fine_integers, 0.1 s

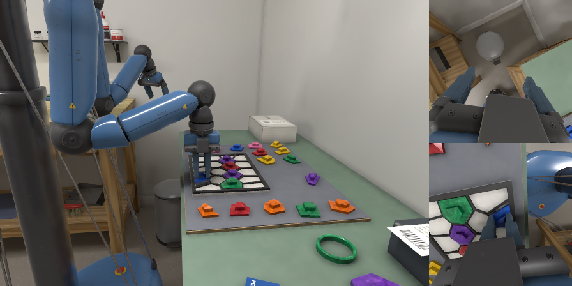R 329 -219 52, 0 1 -100, -96 27 0, 21. L 357 448 177, 33 28 -90, 61 -79 -2, 94. Base. Camera 75 -895 377, 38 87 -31, 92 -40 1
32917,-21936,5185,-18929,24988,26,2105,35713,44832,17691,-27593,-9276,-6221,9400,0,0,0

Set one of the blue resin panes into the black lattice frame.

33013,-21985,4860,-18935,24984,25,43,35743,44828,17685,-27593,-9275,-6218,9400,10,-1,-1
